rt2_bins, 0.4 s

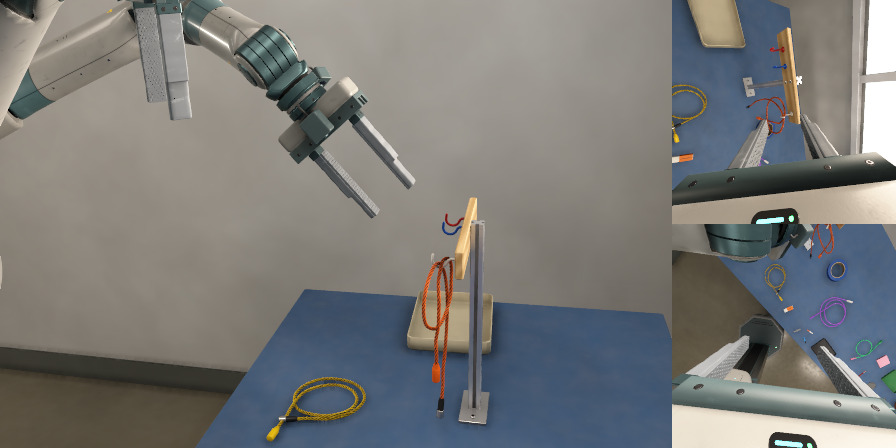R 373 -239 566, 0 0 -100, 0 -100 0, 128. L 663 -272 399, 50 -41 -76, 59 -48 65, 60. Camera 205 -1125 714, 38 86 -35, 91 -42 -5

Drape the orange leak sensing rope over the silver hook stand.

1 128 128 128 128 128 128 0 128 128 128 128 128 128 136
